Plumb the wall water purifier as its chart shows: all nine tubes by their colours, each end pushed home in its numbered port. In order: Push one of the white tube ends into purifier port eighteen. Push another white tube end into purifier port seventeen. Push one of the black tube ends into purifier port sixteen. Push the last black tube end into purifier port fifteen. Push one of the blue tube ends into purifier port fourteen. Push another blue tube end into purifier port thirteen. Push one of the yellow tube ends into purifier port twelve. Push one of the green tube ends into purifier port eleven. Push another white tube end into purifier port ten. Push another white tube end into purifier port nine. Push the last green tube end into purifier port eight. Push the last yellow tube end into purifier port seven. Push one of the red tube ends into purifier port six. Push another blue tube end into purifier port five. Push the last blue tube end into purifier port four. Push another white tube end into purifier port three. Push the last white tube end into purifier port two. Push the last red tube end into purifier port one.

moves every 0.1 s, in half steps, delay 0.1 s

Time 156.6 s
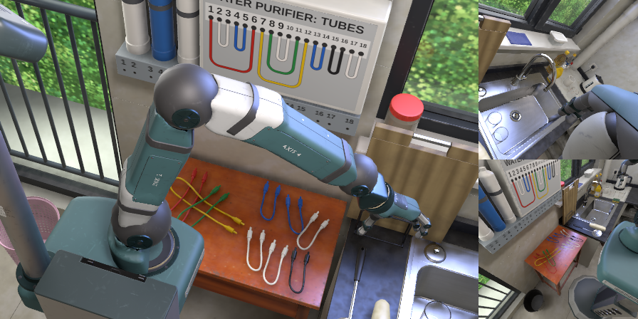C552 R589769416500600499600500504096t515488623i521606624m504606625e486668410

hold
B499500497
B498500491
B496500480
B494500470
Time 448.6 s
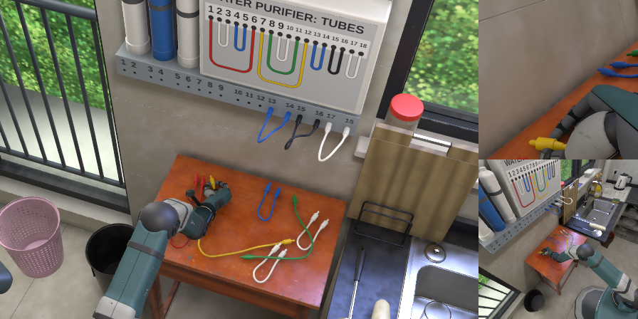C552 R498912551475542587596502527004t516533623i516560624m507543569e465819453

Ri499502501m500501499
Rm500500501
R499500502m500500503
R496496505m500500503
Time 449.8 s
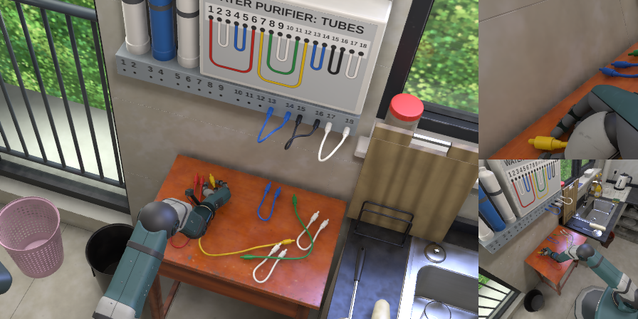C552 R497912552474542587596502527011t515528624i516565625m506543575e464818453

Rt500506500i500497501m500500501
Ri500496500m500501500
R499506502t500507500i500494500m500500499
Rt499506500i500493500
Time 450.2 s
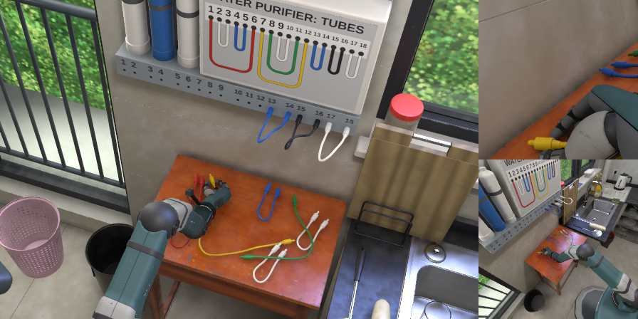C552 R497912552474542587596502527006t516532625i516563626m506544575e464818453

Rt499505500i499498500
Rt499503499i500495499
R497506500t500510497i501488496m500500499
Rt501516495i503482494m500500497
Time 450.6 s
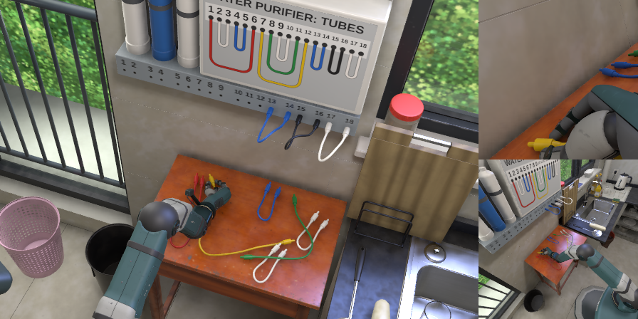C552 R497912552474542587596502527002t515535625i516561626m506543574e464819453

Rt501519494i503479493
Ri503480493m500500497
R497504500m500500497
R498498499499500502500m500500497
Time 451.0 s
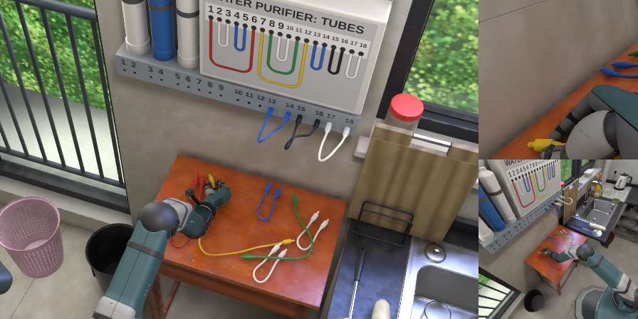C552 R497912552474542587596502527001t515536625i515560626m506544571e464819453

R498490499
R500482500m500500497
R499476502t501514495i503485495m500500497
R499476502t501510497i502489497m500500497
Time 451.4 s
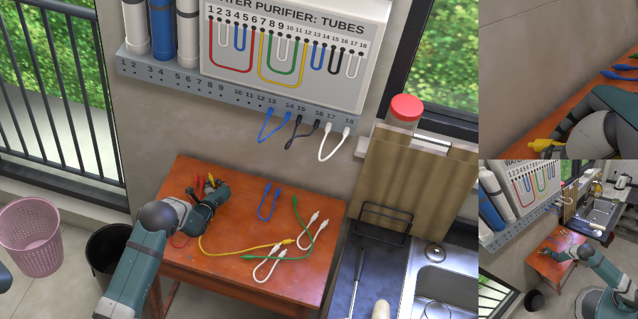C552 R497909552474542587596502527001t515536625i515560626m506544567e464817452

R500480500m500500497
R500488500
R500496500m500501498
hold
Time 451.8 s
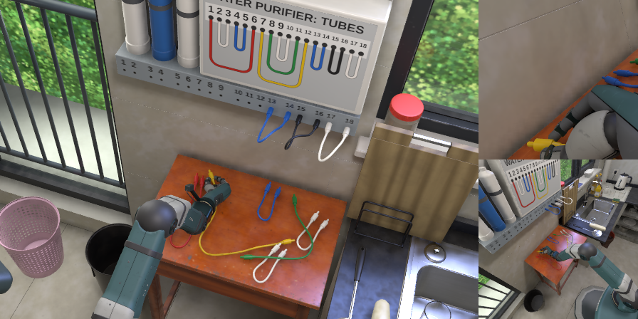C552 R497906552474542587596503527002t515535625i516560627m506544564e463814451

hold
R500498500502500501500t501512497i502487496
R500496497t501513496i502485495
R498494496t501514496
R498490493501500498500t501514495
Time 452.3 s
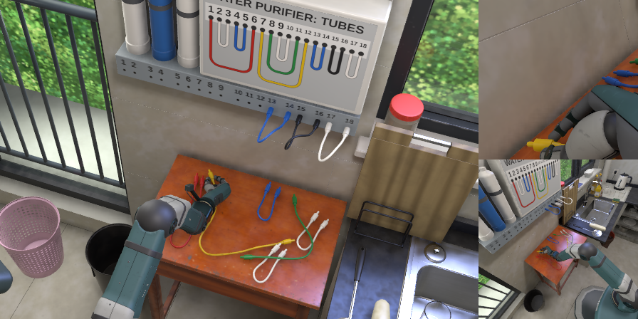C552 R497905551474541587596503527002t515535625i516559627m506545563e463813450

R496482489501498496500
R494476485502498491500
R493466480503496490500
R491458476502496487500
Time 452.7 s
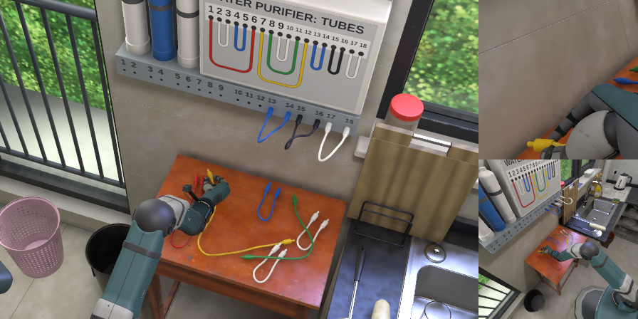C552 R496902549475541587596499528002t515535625i515559626m506545563e463811449

R486448469503494482500
R481440465505494476500
R479430461506492469500t502515495i503484494m500500499
R476422459507492465500t502518494i503482493
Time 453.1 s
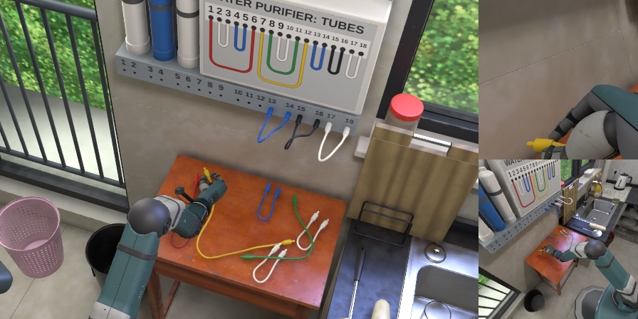C552 R493890542478543588594484531002t515535625i515559626m506545563e460803444

R471412455507492460500t502520493i503480492
R467406455508492456500t503523492i504478491
R464402455509492452500t503525490i505476490
R463398457510494447500t503527489i504474488
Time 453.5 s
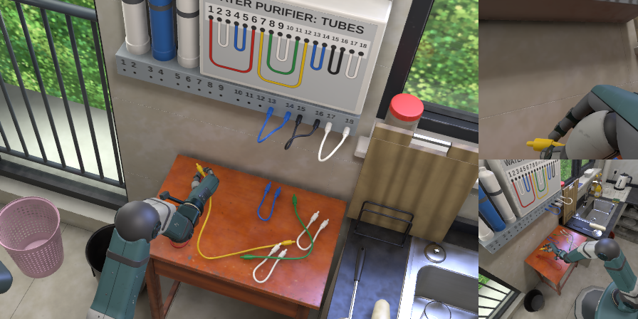C552 R488872533486544589583456535001t515536625i518559626m506545562e456791434

R463392459511496446500
R463390462512498444500
R465388466512500444500
R466386469511502446500
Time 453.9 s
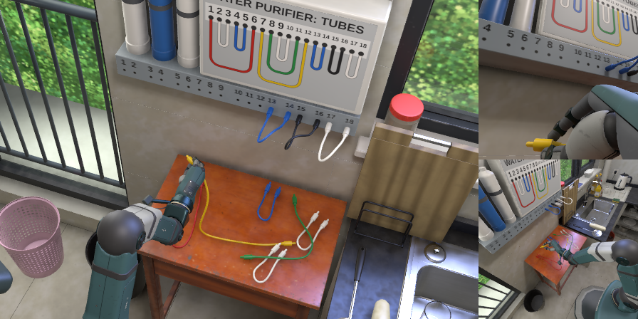C552 R482850524501541591559426532001t515536625i517559626m506545562e449781420

R468382476511504448500
R473382479513506452500
R478380483514508455500t504523491i502477490
R480378487511508458500t504516495i501484494
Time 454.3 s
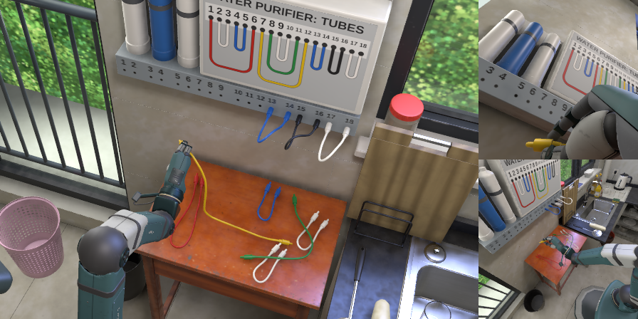C552 R476823519520529594526406523001t514536625i519559626m506545562e441773403

R487378490512510461500t503514496i499486495
R495384494511512466500t504514496
R502392497511512468500i501487496
R508400499510514470500
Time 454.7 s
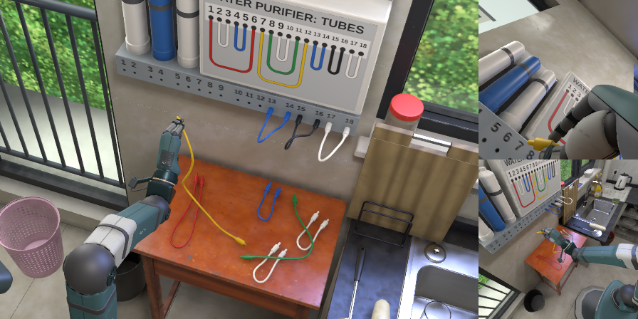C552 R475801518531517593505401516003t516534625i516558626m506545562e438771394

R519414502509516472500
R528430503509518474500
R539452505508520476500t500515495
R545470507507520478500
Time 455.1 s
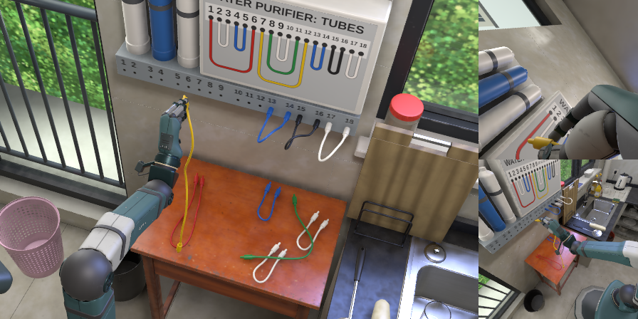C552 R480784518544504590487401511002t518535625i516559626m506545562e437771390

R556490509507522478500
R563508510507522480500
R569526512506522482500t499515495i502484495
R573538513506522482500t499514495i502486495
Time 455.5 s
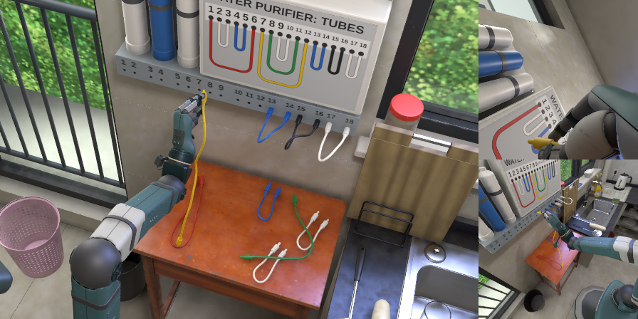C552 R493783519559492580473404510002t517535625i516559627m506545562e442773400

R574550516505522484500
R574558518504520485500
R570558518504518488500t499515495
R565558517503516490500
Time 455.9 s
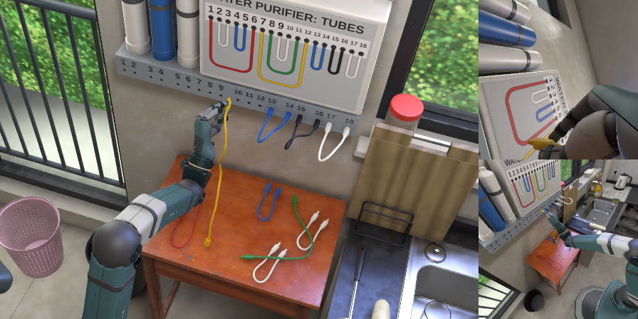C552 R506792522568484572465407511002t517535625i516559626m506545562e448777411

R558554516502514491500
R550548517502512494500
R541538516501508496500
R532532514501506496500
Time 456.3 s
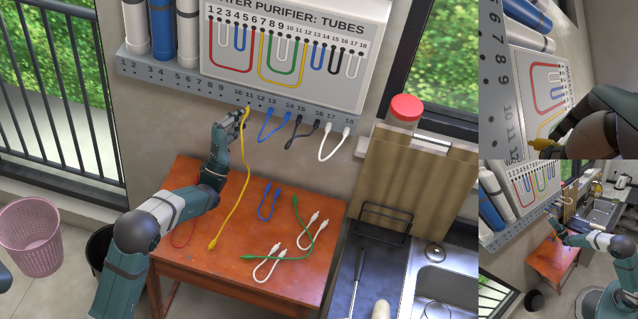C552 R518802525573478565461409513002t516535625i516559626m506545562e457784422

R524522511500506497500
R519516512
R514510508500502500500
R508506506
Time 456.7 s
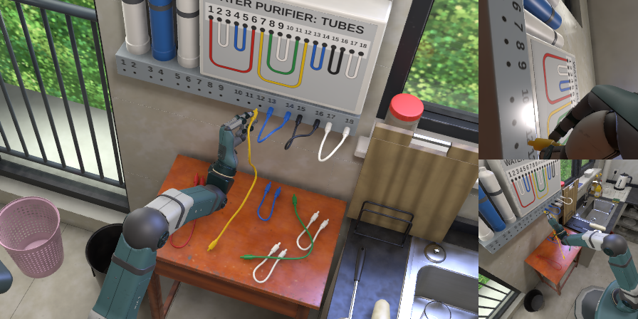C552 R523807528574477563460409515002t516535625i516559626m506545562e461788427

R505502504
R500500503
hold
hold
R500500500
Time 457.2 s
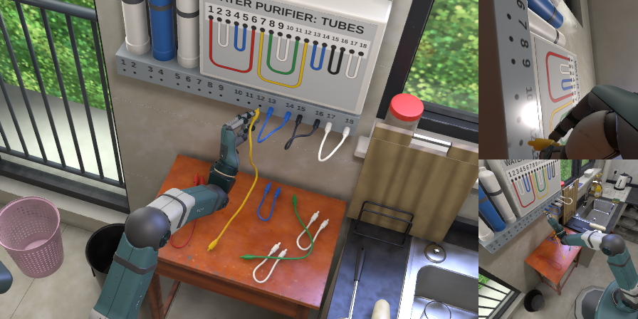C552 R523807528575477563460409514002t516535625i516559626m506545562e462790428

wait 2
R502498501499500502500
R504498505496498505500
R504496508495498504500
R504498511495500504500
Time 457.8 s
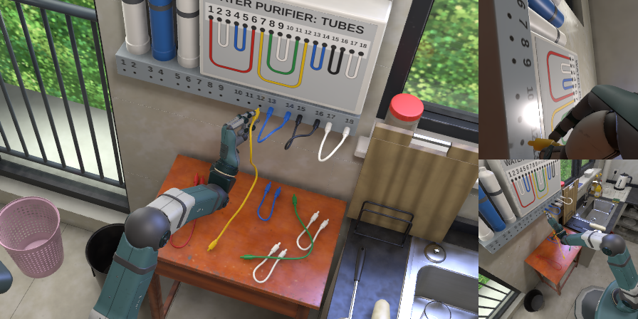C552 R524807529575479563461409515002t516535625i516559626m506545562e462789428

R505498514
R505500514
R505500514t499515495
R503502512500500500500
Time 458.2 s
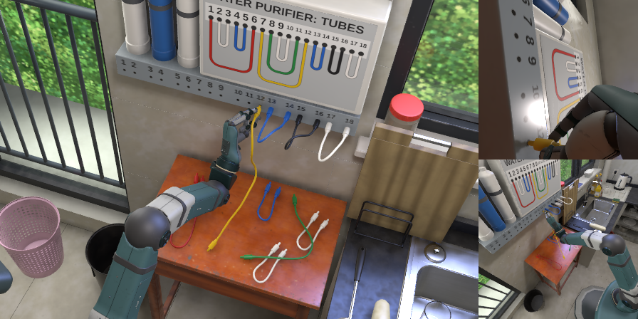C552 R525807532575481564462409517002t516535625i516559626m506545562e462790429

R501502508
Rt501517494i503483494
Rt501519494i503481493
Rt502521493i504478492
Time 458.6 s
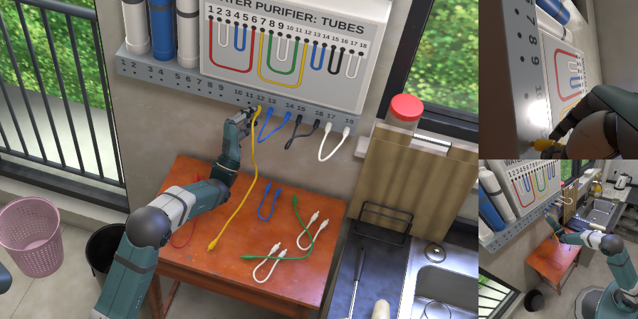C552 R525807533575481564462409517002t514535625i516559626m506545562e462790429

Rt502523491i504476490
Rt503525490i505474489
Rt503526489i502473488
hold
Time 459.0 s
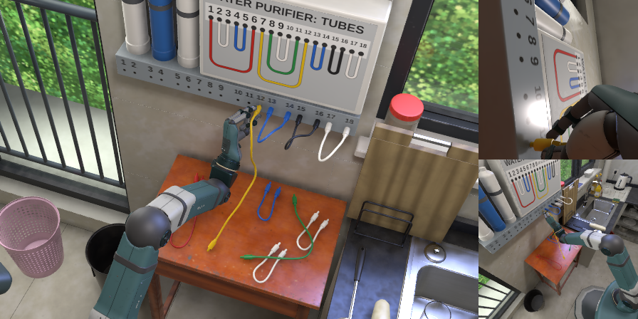C552 R525807533574481564462409517001t514536625i519559627m506545562e462790429

hold
hold
hold
hold
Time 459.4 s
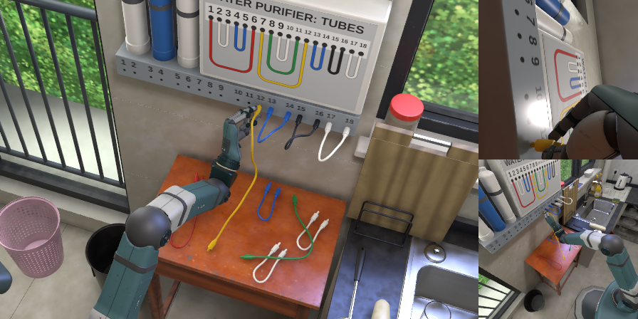C552 R525807533574481564462409517001t513536625i517559626m506545562e462791430

Rt505526489
R504504505t506532486i505468484
R504506508499498502500t507536482i506463480
R506508512500498503500t508537481i507463479
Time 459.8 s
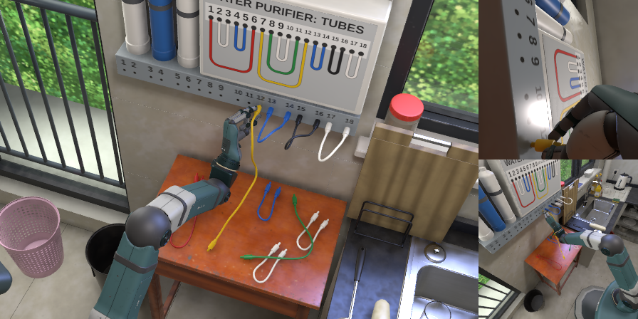C552 R525807533574481564462409517001t513536625i516559626m506545562e462791430

R508508516
R508510516
R508512519
R510512520
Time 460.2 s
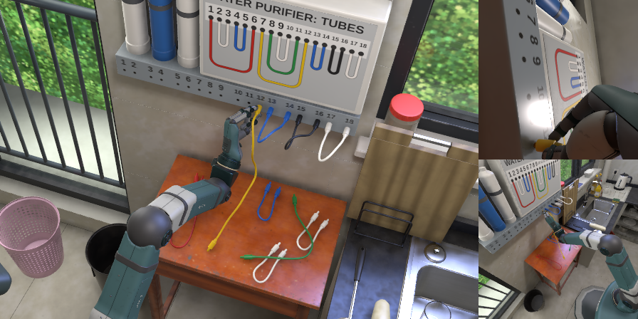C552 R525807534574480565462409515000t513537625i516559626m506545562e463792431

R510512520
R509510514
Rt506537481
hold
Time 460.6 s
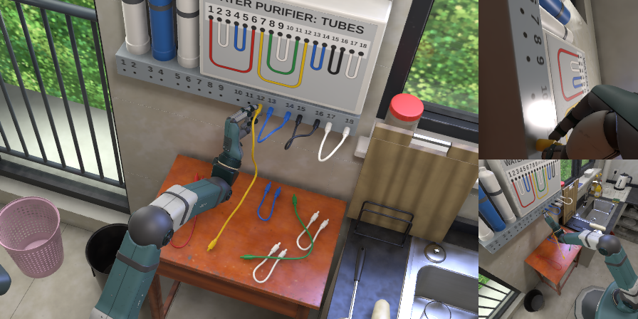C552 R526808535574480565462409515000t513537625i516559626m506545562e463793432

hold
hold
R505510504498498503500
R502510494499498504500t505528488i506471487
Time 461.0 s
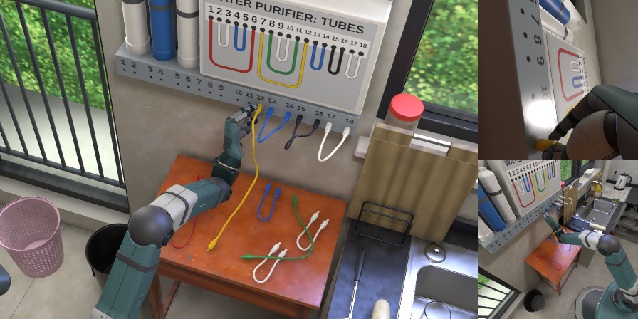C552 R526808535574480565462409515000t513537625i516559626m506545562e463793432

R500510493t502510497i502489497
Rt499499500i500501500
R502506497t499496500i500502500
Rt499494500i500503499
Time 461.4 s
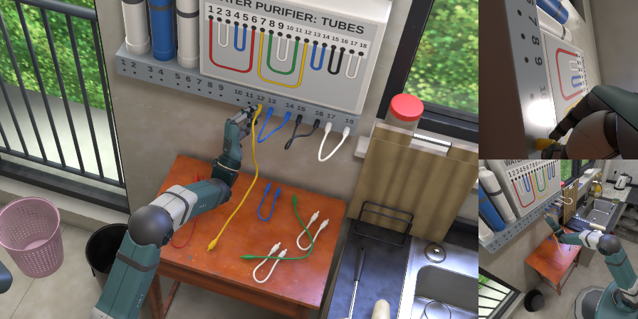C552 R526809534573481565463408514002t514537625i515562627m506545562e463792431

Rt500490500i500506498m500499505
Rt501493500i500505498m500499504
Rm500499508
R498500499t501498500i500499500m500500505
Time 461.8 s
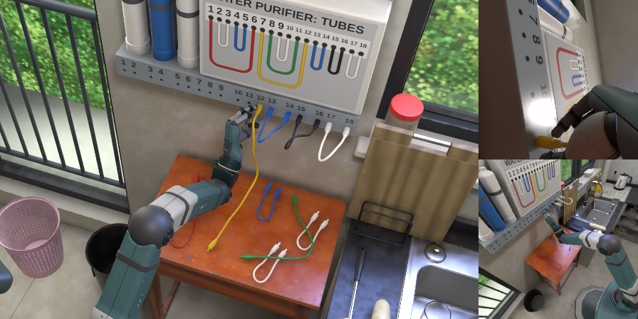C552 R526809534573482565464408515013t514528625i515568625m506544566e463792431

R490502490499498502500m500500506
R480506480500496503500i500499501m500499503
R467510465500496503500t501499500m500500502
R461516453498494506500m500500502
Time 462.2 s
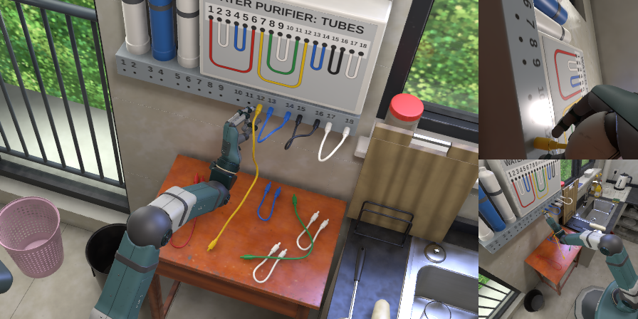C552 R524810532573482566464408515014t514526625i515568625m507543572e462791430

R467528435495488519500i500499500
R480540420495482536500t500501500i500498500
R490552410494478551500
R496558406495478559500t500502500
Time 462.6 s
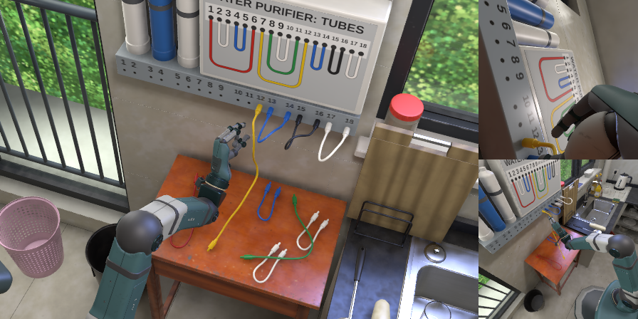C552 R517817518568497574480403514014t515526625i515568626m507543574e456782418

R503568410496482565500
R514576418499486567500i500499500
R528590433502490567500
R538600446503496565500
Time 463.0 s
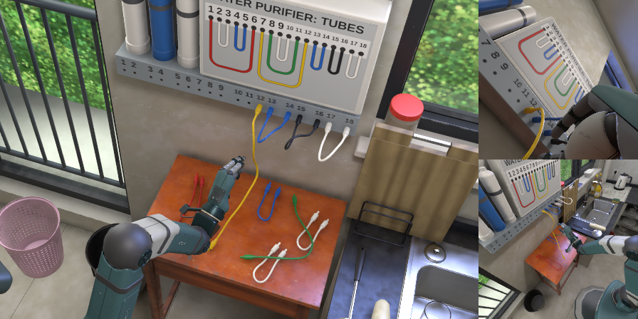C552 R516830503555521581516402515012t515528625i515567626m507543574e454777410

R550610460504500564500
R557614471507502563500
R563618477508506562500
R563620480510508560500
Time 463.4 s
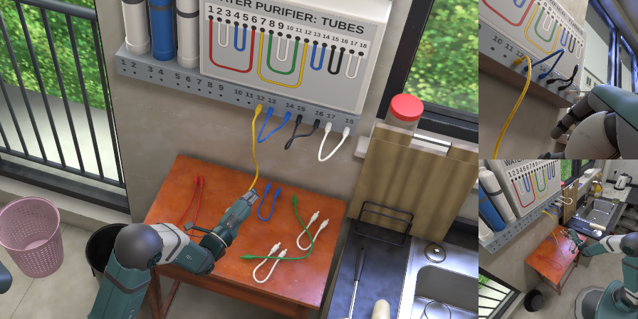C552 R524853494539539584557419511012t515528625i515566626m507543574e460781412

R562618482511510561500
R562616487512512560500
R566612505514512558500
R569606528512512554500
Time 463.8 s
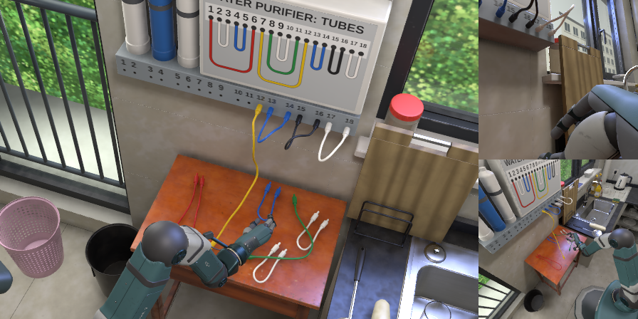C552 R536877491525544586587450500012t515528625i515566626m507543574e473790420

R571592556511508548500
R569576575509506542500
R562556584506504532500
R553542583503502525500
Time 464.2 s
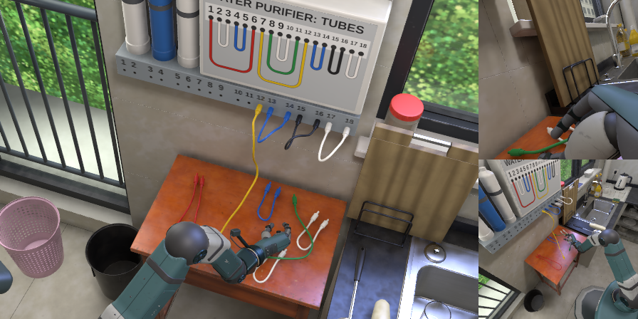C552 R549897502515543589598483492012t515528625i515566626m507543574e483804428

R541532571503502520500
R534524558502502514500
R526516542503502510500
R518508529501500506500
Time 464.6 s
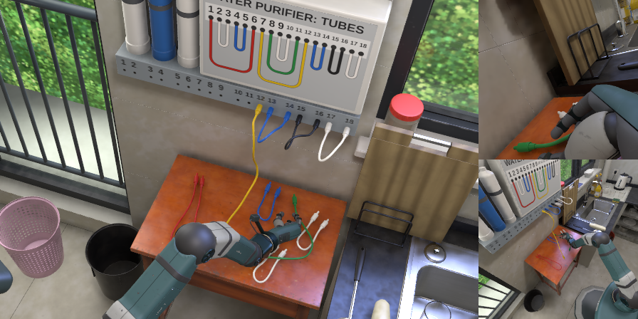C552 R558905517509542590600499490012t515528625i515566626m507543574e487815435

R509502514500500503500
hold
hold
hold
